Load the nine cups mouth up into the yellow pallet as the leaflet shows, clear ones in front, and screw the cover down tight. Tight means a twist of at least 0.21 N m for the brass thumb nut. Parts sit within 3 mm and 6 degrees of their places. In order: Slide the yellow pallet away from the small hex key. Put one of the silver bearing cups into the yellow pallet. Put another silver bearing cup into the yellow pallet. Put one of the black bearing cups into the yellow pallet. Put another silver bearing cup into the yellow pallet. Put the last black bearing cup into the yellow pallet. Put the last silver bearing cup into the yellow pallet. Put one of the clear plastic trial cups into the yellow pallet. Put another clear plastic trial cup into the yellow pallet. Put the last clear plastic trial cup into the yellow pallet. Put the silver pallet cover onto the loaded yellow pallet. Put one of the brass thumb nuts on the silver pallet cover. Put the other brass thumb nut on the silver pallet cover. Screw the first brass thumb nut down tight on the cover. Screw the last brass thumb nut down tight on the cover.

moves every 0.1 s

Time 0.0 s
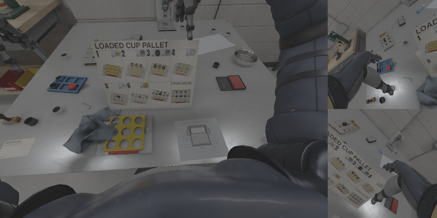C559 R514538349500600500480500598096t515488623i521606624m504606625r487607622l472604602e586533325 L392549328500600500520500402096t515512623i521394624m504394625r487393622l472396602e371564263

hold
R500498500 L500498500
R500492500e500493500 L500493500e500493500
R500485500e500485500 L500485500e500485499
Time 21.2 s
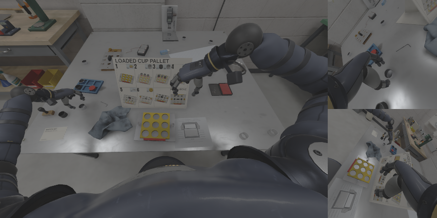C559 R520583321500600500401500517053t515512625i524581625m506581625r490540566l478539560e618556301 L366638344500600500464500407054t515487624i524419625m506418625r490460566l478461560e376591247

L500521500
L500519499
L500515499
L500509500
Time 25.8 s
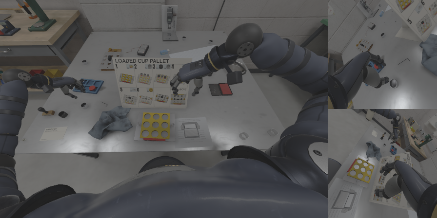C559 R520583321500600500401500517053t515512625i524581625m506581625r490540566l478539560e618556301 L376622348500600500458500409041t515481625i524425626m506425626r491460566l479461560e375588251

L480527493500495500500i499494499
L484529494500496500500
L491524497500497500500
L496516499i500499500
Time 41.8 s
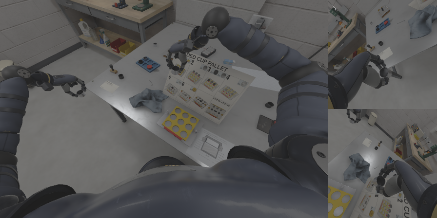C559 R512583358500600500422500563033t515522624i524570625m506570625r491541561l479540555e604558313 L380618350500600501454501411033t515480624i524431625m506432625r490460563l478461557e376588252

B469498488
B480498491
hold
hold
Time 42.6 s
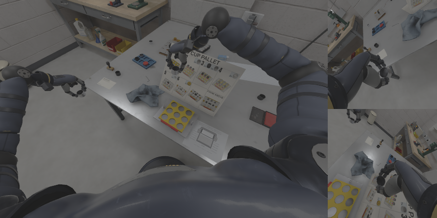C559 R512583358500600500422500563033t515522624i524570625m506570625r491541561l479540555e603558316 L380618350500600500454501411033t515480624i524431625m506432625r490460563l478461557e376587253

hold
R500500501
hold
hold
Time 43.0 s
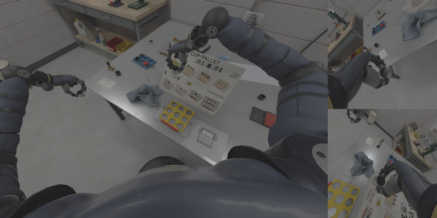C559 R512583358500600500422500563033t515522624i524570625m506570625r491541561l479540555e603558315 L380618350500600500454501411033t515480624i524431625m506432625r490460563l478461557e376587253

R502505497500502500500 B500500500
R504512494500506500500
R508522490500510500500
R510531488500514500500
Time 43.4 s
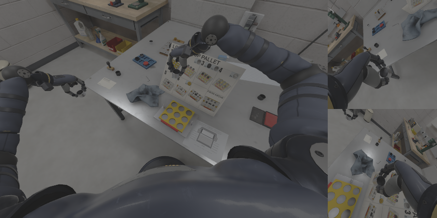C559 R514588356500600500427500569033t515522624i524570625m506570625r491541561l479540555e606560313 L380618350500600500454501411033t515480624i524431625m506432625r490460563l478461557e376587253

R513537485500517500500
R513539484500519500500
R513541484500519500500
R513542484500519500500
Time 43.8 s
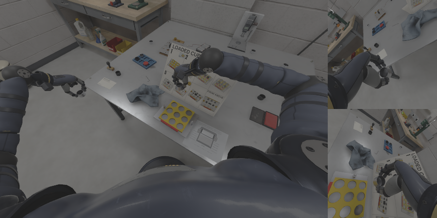C559 R519605349500600500448500586033t515522624i524570625m506570625r491541561l479540555e610566308 L380618350500600501454501411033t515480624i524431625m506432625r490460563l478461557e376587253

R514544484500519500500
R513545484500519500500
R512546486500517500500e500518491
R510544488500514500500
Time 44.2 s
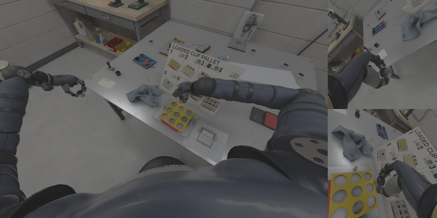C559 R525624343500600500473500596033t515522624i524570625m506570625r491541561l479540555e612574303 L380618350500600501454501411033t515480624i524431625m506432625r490460563l478461557e376587253

R506534493500509500500
R503522496500504500500
R501510498
hold
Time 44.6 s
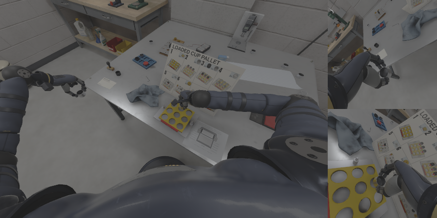C559 R527635341500600500482500598033t515522624i524570625m506570625r491541561l479540555e611579300 L380618350500600501454501411033t515480624i524431625m506432625r490460563l478461557e376587253

R500500500
hold
Rt502508499m500496499r499500499
R500504501499500501500t502512498i499494499m500494498r499501498l500500499
R500508502499500502500t502513498i499493499r500500497l500500498
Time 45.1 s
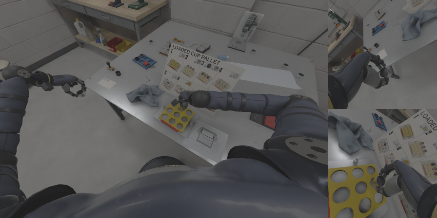C559 R527635341499600500481500598032t516523624i524570625m506570625r490541561l479540555e611579300 L380618350500600500454501411033t515480624i524431625m506432625r490460563l478461557e376587253

R500511502499500504500r500501497
R501510501499500506500l500501498
R501509500r500501498l500501498
R501506500500500502500
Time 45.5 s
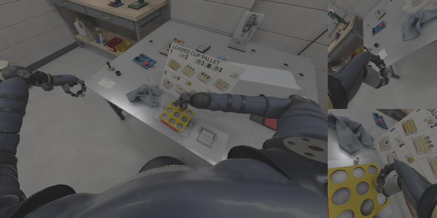C559 R527640341493600498482500598032t516523625i524569626m506570625r490542557l478541552e613580298 L380618350500600501454501411033t515480624i524431625m506432625r490460563l478461557e376587253

R502503500
R504501500t500513497r499501499l500500499
R503502500500500499500
R500503500501500497500
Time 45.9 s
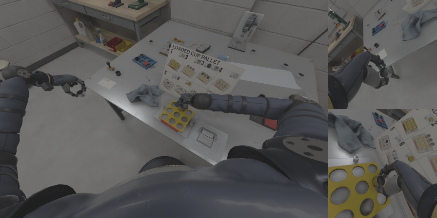C559 R528641341492600498481500598031t516523625i524569626m506570625r490542556l478542551e614580297 L380618350500600501454501411033t515480624i524431625m506432625r490460563l478461557e376587253

R498504500501500495500
R497504500501500494500
R497503499501500494500
R498502499501500496500t500509498i499495499m500496499
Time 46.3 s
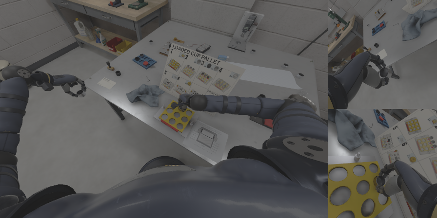C559 R527643341499600500481500598031t516523625i524569626m506570625r489543556l478542551e610583300 L380618350500600501454501411033t515480624i524431625m506432625r490460563l478461557e376587253

Rt500503500i500498500m500498500
Rt500499500i500501500m500501500
Rt501498500i500502500m500502500
Rt501497500i500504500m500503500
Rt500496500i500504500m500504500
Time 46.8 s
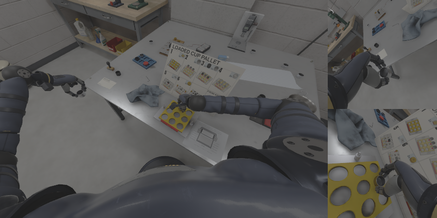C559 R527643341502600500481500598038t516520625i524573626m506573625r489543556l478542551e609583300 L380618350500600501454501411033t515480624i524431625m506432625r490460563l478461557e376587253

R500500500t500496500i500506500m500504500r500499502l501499504
Rt499497500i499504500m500503500r500498506l500499503
Rr500499504l501498506
Rm500501500l500499503
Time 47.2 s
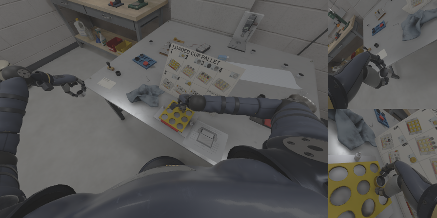C559 R527643341502600500481500598045t515517625i524577626m506576625r490541561l478540555e609583300 L380618350500600501454501411033t515480624i524431625m506432625r490460563l478461557e376587253

Rr500500502l500500503
Rl500500502
Rt500501500r500500502
Rr500500502
Rr500500502l501500501
R500499500r500500502l501500501 L501499500
R500493500500500501500 L508499498500499500500
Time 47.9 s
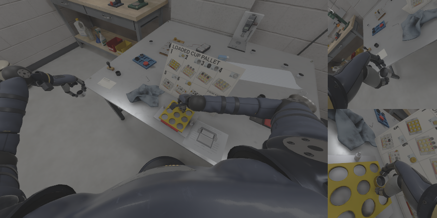C559 R527643341502600500481500598045t515517625i523577626m506577625r490541564l478539559e609583300 L380618350500600501454501411033t515480624i524431625m506432625r490460563l478461557e376587253

R500484501500500502500r500499501 L516499495
R501471503500499501500e505484505 L529498491500498500500
R500461507500497501500 L540497488500497500500
R500455515500494500500 L548498487500496500500
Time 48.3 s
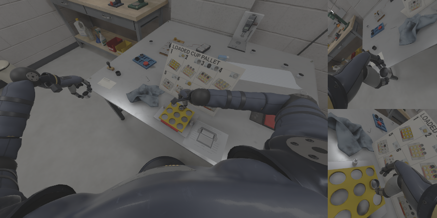C559 R527632343500600501480499598045t515517625i523577626m506577625r490540566l479539559e611577302 L392618347500600501457501410033t515480624i524431625m506432625r490460563l478461557e376590249

R501454523499490500500t500496500i500503500m500503500 L552498486500496500500
R501455530499488500500t500495500i500504500m500505500 L554497486500496500500
R501456533500487500500m500504500 L554497485500496499500
R501457534500487500500 L554497486500496499500
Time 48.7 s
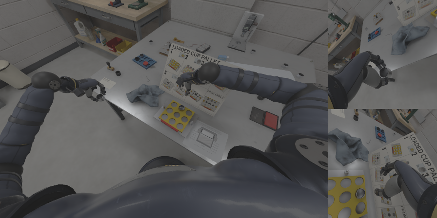C559 R527613355500600500464500593053t515513625i523581626m506581625r490540566l479539559e612568305 L414616341500600501462501407033t515480624i524431625m506432625r490460563l478461557e378594248

R501458534500486500500 L554498486499496500500t501496500
R500459535500486500500 L553498487499495500500
R500460536500486500500 L553499488500495499500
R501463533500486500500e489484514 L554499490500495499500
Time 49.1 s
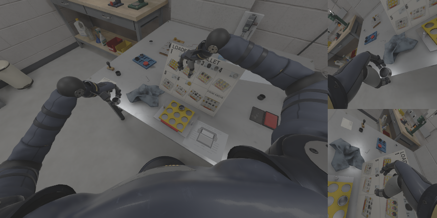C559 R527597368500600499448501585054t515512625i523581626m506581625r490540566l479539559e609562310 L435616336500600501468501405033t516480625i524431625m506432625r490460563l478461557e385600254

R501466530501488500500 L555499491500494500500
R501475522501491500500 L555500493500494500500
R500484514500494500500 L555502495499494500500
R500492507 L555503498499493500500
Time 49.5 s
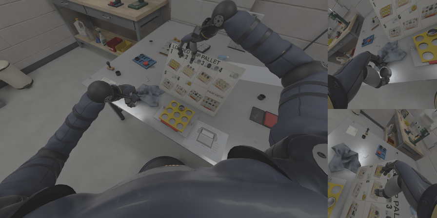C559 R527584380500600499434501575054t515512625i523581626m506581625r490540566l479539559e604557315 L461616332501600500478500402033t516480625i524431625m506432625r490460563l478461557e400607265

L555504502500492500500
L555506505500491500500
L554507509500490500500e544497528
L552509514500489500500e542493527
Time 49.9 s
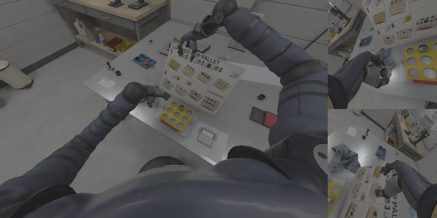C559 R527583380500600500434500575054t515512625i523581626m506581625r490540566l479539559e603557316 L485619335501600500491500400033t516480625i524431625m506432625r490460563l478461557e420610277

L549512519501489500500e547495522
L549515521500489500500e549495517
L548517521500489500500e542486520
L543520519501489500500e531479522
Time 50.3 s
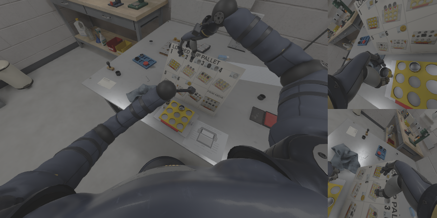C559 R527583380500600500434500575054t515512625i523581626m506581625r490540566l479539559e603557316 L506625344500600500508500400033t516480625i524431625m506432625r490460563l478461557e440606286

L534524517501491499500e523477521
L521522512500494499500t499496499e512482515
L509517506e503489509
L502510501e499496504
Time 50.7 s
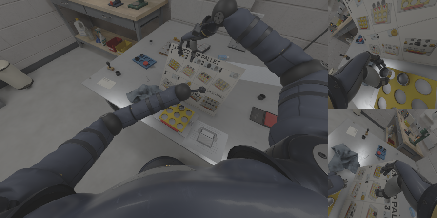C559 R527583380500600500434501575054t515512625i523581626m506581625r490540566l479539559e603557315 L516634349500600500518500402033t515480625i524431625m506432625r490460563l478461557e446598293

Le498499501
hold
hold
L499505501500500502500t500494499i500502500e501497502
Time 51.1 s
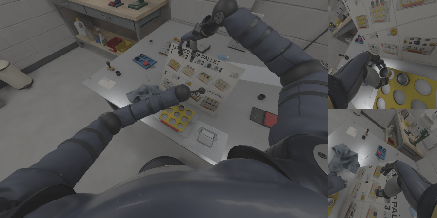C559 R527583380500600500434500575054t515512625i523581626m506581625r490540566l479539559e604557316 L516635349500600500518500402033t515480624i524431625m506432625r490460563l478461557e446598293

L499510502499500504500t500490498i499504500m500505499r500499498l501499499e503494504
L500511502499500506500t500487497i499505499m500507498r500500497l501499498e507492505
L500511501499500506500r500500497l501499498e508493505
L501509500499500504500i499506499r500499497l500499498e506493505
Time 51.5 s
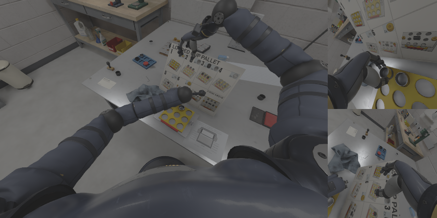C559 R527583380500600500434500575054t515512625i523581626m506581625r490540566l479539559e604557315 L516639350493600499518500402032t515478624i524431625m506432625r490460561l479460555e448596295

L501506500500500502500t501488498r500499497l500499498e503494504
L502502500l500499498e503494504
L503501500e503494504
L502501500500500498500r500499498l500500498e499495504
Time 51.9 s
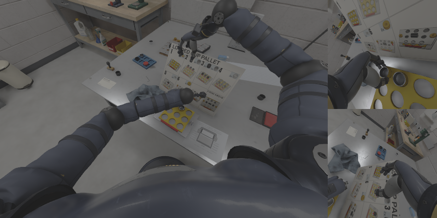C559 R527583380500600500434500575054t515512625i523581626m506581625r490540566l479539559e604557315 L516641350490600499518500402032t515478624i523432626m506432625r490459558l478458552e449593296

L500503500500500496500e493497503
L497504500501500495500e489499502
L496504499501500494500e487500501
L497502499501500495500e489501500
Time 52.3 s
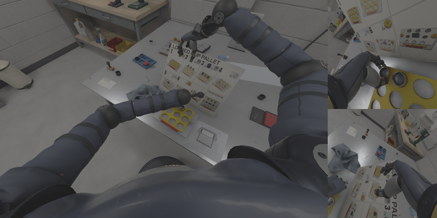C559 R527583380500600500434500575054t515512625i523581626m506581625r490540566l479539559e604557315 L516643349497600500518500402032t515479624i523432626m506432625r490458556l478459551e445592297

L498502500501500497500t501491499i500504499m500505499r500499500
L499501500500500498500t500497500i500501500m500502500
Lt500501500i500499500m500499500r500501500
Lt500502500i500498500m500498500r500501500
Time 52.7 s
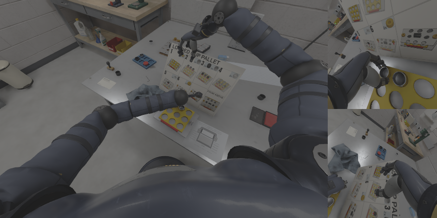C559 R527583380500600500434500575054t515512625i523581626m506581625r490540566l479539559e604557316 L515643350501600500518500402034t515480625i524431626m506431626r490458556l478459551e443593297

Lt500503500i500496500m500496500
Lt500504500i500495500m500496500
Lt500504500i500493500m500494500r500500503l500501503
Lt500501500r500501503
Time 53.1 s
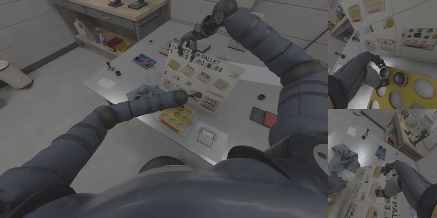C559 R527583380500600500434500575054t515512625i523581626m506581625r490540566l479539559e604557316 L515643350501600500518500402043t515484625i524426626m506426626r490458557l478459551e443593297

Lr500501507l501502506
Ll501500504
Lt500499500l501500502
Lr500500502l500500502
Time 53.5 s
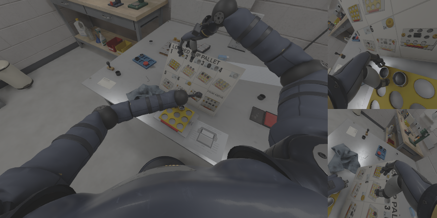C559 R527583380500600500434500575054t515512625i523581626m506581625r490540566l479539559e604557316 L515643350501600500518500402045t515483625i524423626m506424626r490460564l478460558e443593297

Lr500500502
Lr500500502
Li500501500l500500501
L500499499
L500493500l501500501
L499486500
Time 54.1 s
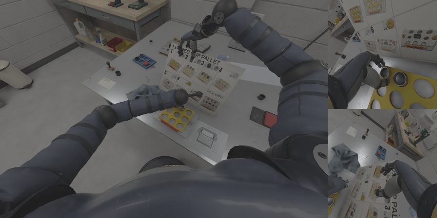C559 R527583380500600500434500575054t515512625i523581626m506581625r490540566l479539559e604557316 L515641350501600500518500402045t515483625i524424626m506424626r490460566l479461559e443592297

L495475499e493487508
L489468496e485478512
L475471490e471481508
L461480485t500503500i500497500m500496500e459491500
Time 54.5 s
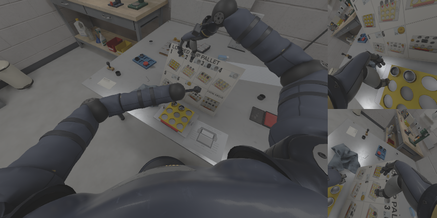C559 R527583380500600500434500575054t515512625i523581626m506581625r490540566l479539559e603557315 L508630346501600501518501402045t515483625i524424626m506423626r490460566l479461559e435586300

L453488482t500505500i500495500m500495500e453497493
L452493482t500504500e452499489
L452497482e452499485
L451499481e452499481
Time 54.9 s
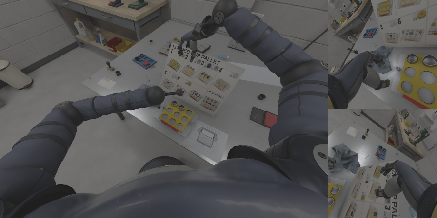C559 R527583380500600500434500575054t515512625i523581626m506581625r490540566l479539559e604557315 L488627339501600501518501402054t515487625i524419626m506419626r490460566l479461559e415585296

L451500481e453497477
L452500482e455496475
L456500483e459494474
L461501484e464494474
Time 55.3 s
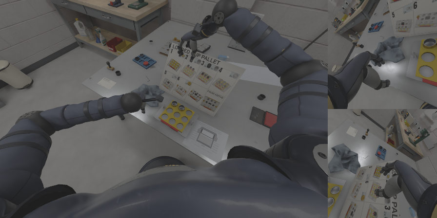C559 R527583380500600500434500575054t515512625i523581626m506581625r490540566l479539559e604557316 L468627331501600501518500402054t515487625i524419626m506419626r490460566l479461559e396583285

L471501489e474494480
L482500493
L492500497
hold
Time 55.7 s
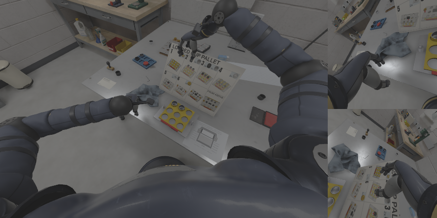C559 R527583380500600500434500575054t515512625i523581626m506581625r490540566l479539559e604557316 L461627328501600500518500402054t515487625i524419626m506419626r490460566l479461559e388581279

L500500500
hold
hold
B502500503
B506500509
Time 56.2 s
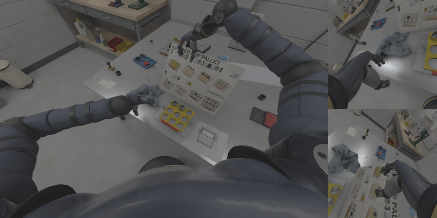C559 R527583380500600500434500575054t515512625i523581626m506581625r490540566l479539559e603557316 L461627328501600500518500402054t515487625i524419626m506419626r490460566l479461559e388581279

B511500517
B515500524
L498501501 B520501531
B524501538
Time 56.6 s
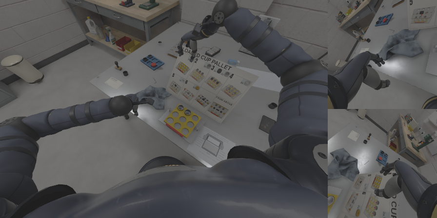C559 R527583380500600500434500575054t515512625i523581626m506581625r490540566l479539559e605557313 L461627328500600500518500402054t515487625i524419626m506419626r490460566l479461559e389581279

R498500500 B528501543
B532501548
B535502554
B539502560
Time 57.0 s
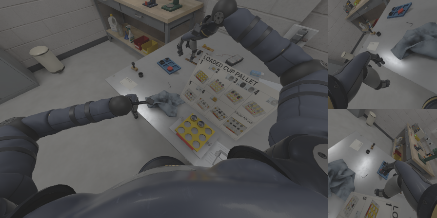C559 R526583380500600500434500575054t515512625i523581626m506581625r490540566l479539559e603557316 L461627328500600500518500402054t515487625i524419626m506419626r490460566l479461559e387581279

R498500501 B542503564
B545503568
R499500500500499500500 B547503572
L499500500 B550504575
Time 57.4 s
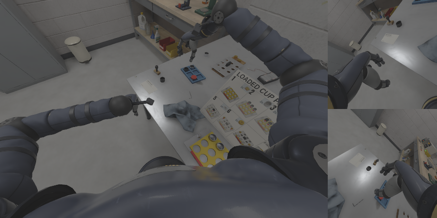C559 R526583380500600500433500574054t515512625i523581626m506581625r490540566l479539559e603557316 L461627328500600500518500402054t515487625i524419626m506419626r490460566l479461559e387581278

R499500500 B552504579
L498500500 B553504580
B554504582
B556505585
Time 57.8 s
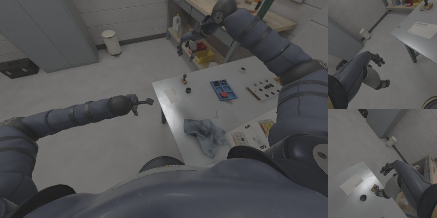C559 R526583380500600500433500574054t515512625i523581626m506581625r490540566l479539559e603557316 L461627328500600500518500402054t515487625i524419626m506419626r490460566l479461559e387581278

B556505585
B556505584
B556505583
B556505583
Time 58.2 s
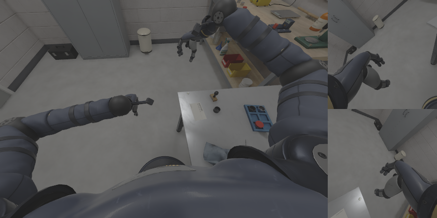C559 R526583380500600499433500574054t515512625i523581626m506581625r490540566l479539559e606557309 L461627328500600500518500402054t515487625i524419626m506419626r490460566l479461559e389581279

B554505582
B553504580
B551504576
B549504574
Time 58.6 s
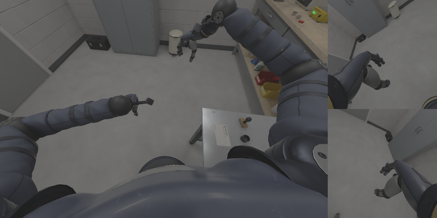C559 R526583380500600499433500574054t515512625i523581626m506581625r490540566l479539559e606557310 L461627328501600500518500402054t515487625i524419626m506419626r490460566l479461559e389581279

L500500499 B547504572
B545504567
B542503562
B538503556
